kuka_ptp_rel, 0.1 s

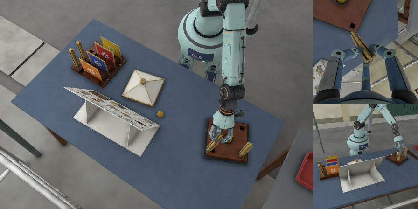R joints -20 29 101 -21 20 29, 569 190 205, 41 6 -91, 90 15 42, 19, tips 0 -18 146, 19 6 149, -12 9 147. Torso joints 290. Base. Camera 1073 67 1404, -43 -14 -89, -31 95 0

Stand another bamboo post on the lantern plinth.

PTP_REL {A1 0.07, A2 0.40, A3 0.03, A4 -0.39, A5 -0.40, A6 0.36}
GRIP(4.3)
